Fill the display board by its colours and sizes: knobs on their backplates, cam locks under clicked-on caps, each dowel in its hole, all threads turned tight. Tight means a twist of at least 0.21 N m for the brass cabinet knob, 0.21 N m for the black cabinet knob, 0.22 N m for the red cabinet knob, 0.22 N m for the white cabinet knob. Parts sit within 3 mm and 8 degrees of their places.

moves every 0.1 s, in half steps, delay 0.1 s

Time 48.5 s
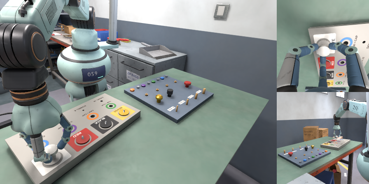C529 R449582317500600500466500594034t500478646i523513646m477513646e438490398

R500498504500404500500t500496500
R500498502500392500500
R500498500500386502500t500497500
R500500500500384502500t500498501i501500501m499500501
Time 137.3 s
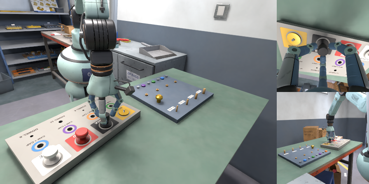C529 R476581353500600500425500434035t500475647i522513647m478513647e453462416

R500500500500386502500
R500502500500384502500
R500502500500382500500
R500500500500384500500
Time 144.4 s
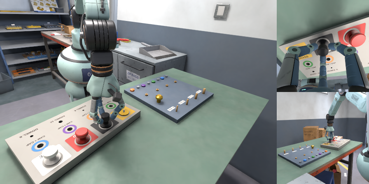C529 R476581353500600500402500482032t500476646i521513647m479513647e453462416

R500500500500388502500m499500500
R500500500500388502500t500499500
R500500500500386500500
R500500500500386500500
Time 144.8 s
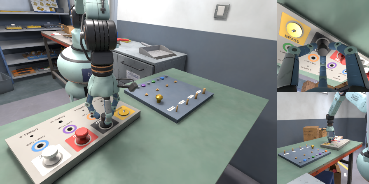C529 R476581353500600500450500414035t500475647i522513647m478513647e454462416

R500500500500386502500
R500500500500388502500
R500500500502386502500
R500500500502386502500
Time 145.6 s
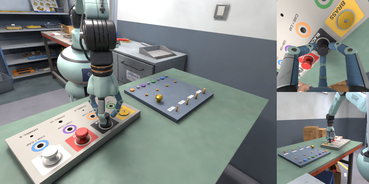C529 R476581353500600500593500463035t500474647i522513647m478513647e453462416

R500500500500388502500
R500500500500388502500
R500500500500388500500
R500500500500388500500
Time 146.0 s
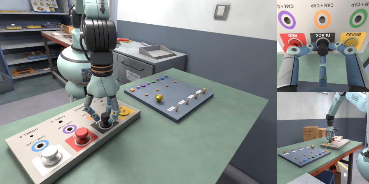C529 R477581353500600500589500546035t500474647i522513647m478513647e453462416

R500500500500386502500
R500500500500390502500
R500500500500398500500
R500500500500416500500
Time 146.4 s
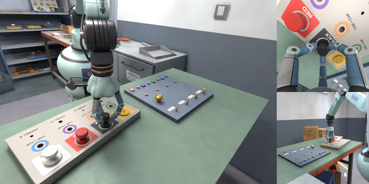C529 R476581353500600500523500597035t500474647i522513647m478513647e453462416

R500500500500450500500
hold
hold
hold
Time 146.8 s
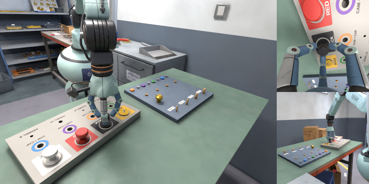C529 R477581353500600500483500599035t500474647i522513647m478513647e453462416

Rt500505500i496497500m504497500
R498500500
Rt500505500i495497500m505497500
Rt500505500i495498500m505498500
Rt500505500i495498500m501500500
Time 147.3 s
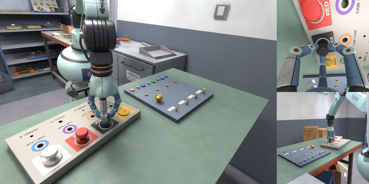C529 R476581353500600500483500599027t500479647i519510647m481510647e453462416

Rt500507497i491495495m510495495
Rt500521488i473485481m527484481
Rt500527483i467481473m534480473
R500500502500518500500i468482475m533481475
R500498502500554500500
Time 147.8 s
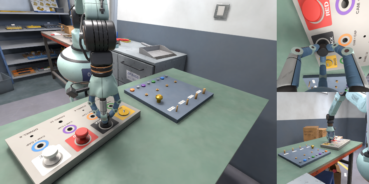C529 R476582353500600500484500599021t500482646i516509646m483510646e453462415

R500498502500584500500t500527483i467481473m534479473
R500498500500600500500t500530480i464479468m537477468
R500498500500608498500t500533477i461478463m540476463
R500498500500612498500t500534475i459477460m541475460
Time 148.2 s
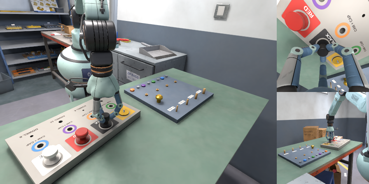C529 R476582353500600500539500592020t500482646i516509646m484510646e453462415

R502498500500612500500
R502498500500612500500
R502498500500614500500
R500498500500612500500
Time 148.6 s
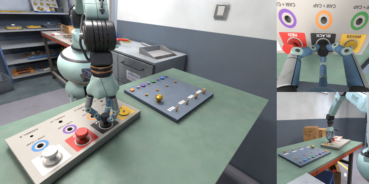C529 R476582353500600500595500531020t500483645i516509646m484510646e453462415

R500498500500614500500
R500498500498614500500
R500498500498614500500
R500498500500612498500
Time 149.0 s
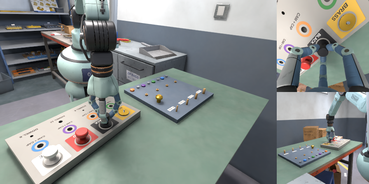C529 R476582353500600500586500448020t500483645i516509646m484510646e454462416

R500500498500612498500
R500500498500614500500
R500500500500614500500
R500500500500614498500
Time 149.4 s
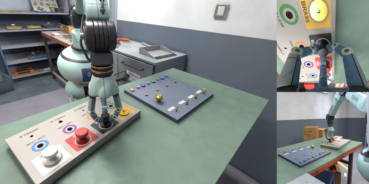C529 R476582353500600500528500404020t500483645i516509646m484510646e454462415

R498500500500614498500m540473460
R498500500500612500500
R498500500500612500500
R498500500500612500500
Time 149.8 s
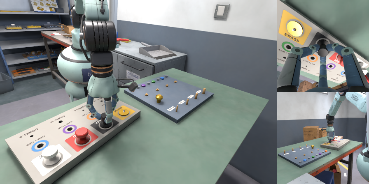C529 R477582353500600500445500417020t500483645i516509646m484510646e453462415

R498500500500612500500
R498500502500614500500
R498500502500606498500
R498500502500596498500
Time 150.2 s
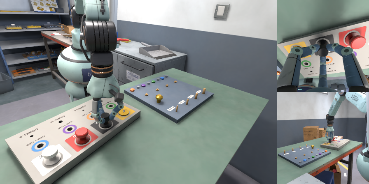C529 R476582353500600500400500497020t500482645i515509646m484510646e453463415

R500500502500568500500
R500500502500532500500
hold
hold
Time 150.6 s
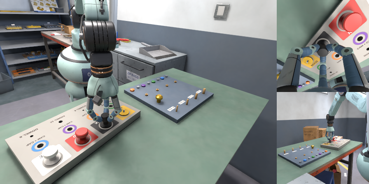C529 R476582353500600500411500546020t500482645i515509645m484510646e453463415

R500498502t500527483i466482473m533478473
Rt500510495i487493493m513491493
Rt500499500i501500500m499500500
R500498502500494500500t500497500i502501500m498501500
R500498500500464500500t500496500i503502500m496502500
R500500500500430502500
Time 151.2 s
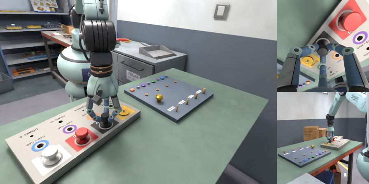C529 R476582353500600500411500545025t500479646i518510646m482511646e453462415

R500500500500406502500
R500500500500394500500i502502500
R500500500500388500500t500499500i502502500m499501500
R500500500500388500500t500498500i502502500m499501500
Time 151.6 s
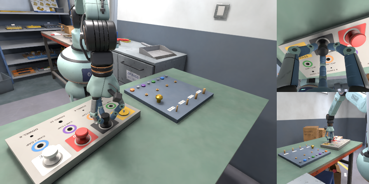C529 R476582353500600500402500481031t500476646i520511646m479512646e453462416

R500500500500386500500t500498501
R500500500500388500500
R500500500500388502500m499500500
R500500500500386502500
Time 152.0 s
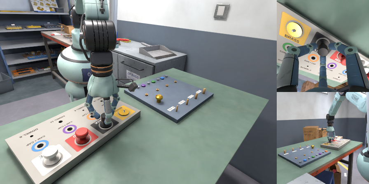C529 R476582353500600500450500414035t500474647i522513646m478513646e453462416

R500500500500388500500
R500500500502388500500
R500500500500386502500
R500500500500388502500
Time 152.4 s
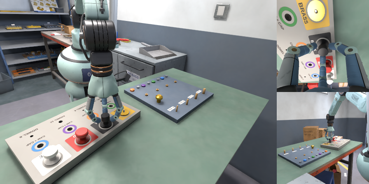C529 R476581353500600500533500405035t500474647i522513646m478513646e453462416

R500500500500388500500
R500500500500388500500
R500500500500386502500
R500500500500388502500
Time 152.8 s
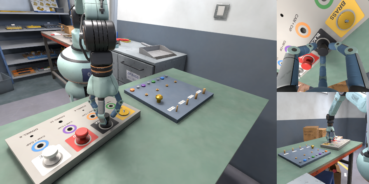C529 R476582353500600500593500463035t500474647i522513646m478513646e453462416

R500500500500388500500
R500500500500388500500
R500500500500388502500
R500500500500386502500
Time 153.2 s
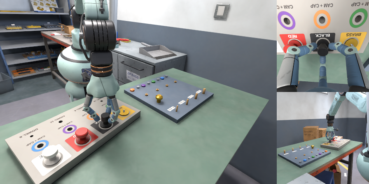C529 R476581353500600500589500545035t500474647i522513646m478513646e453462416

R500500500500388500500
R500500500500390500500
R500500500500400500500
R500500500500416500500
